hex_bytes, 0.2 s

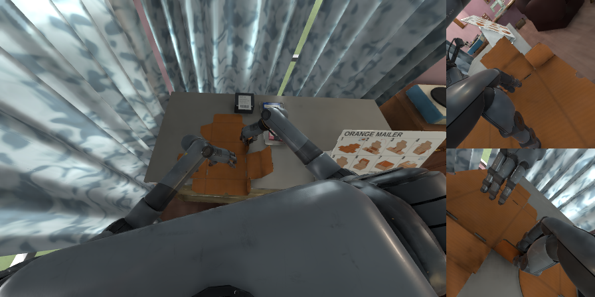R 133 697 409, 0 100 0, -100 0 -2, 0, tips 17 38 123, 24 53 125, 6 53 124, -13 48 121. L -4 684 275, 4 100 6, -100 4 0, 96, tips 17 12 122, 29 -106 124, 6 -107 125, -18 -107 121. Base. Head -14 62. Camera 1529, 0 88 47, 100 0 0

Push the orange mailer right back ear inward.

81A7FF800800800800FFF800800800800800800800800800800800800800800800800800800000800800800800800800800800800800800800800800800800800
